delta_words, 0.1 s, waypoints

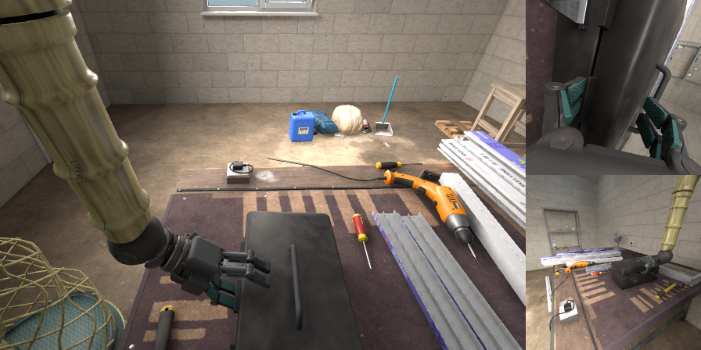R -21 489 292, 80 60 -1, 60 -80 -1, 91. Camera 654, 1 59 80, 100 -1 0

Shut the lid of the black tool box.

R down 4 away 1 tipaway 0 close 1
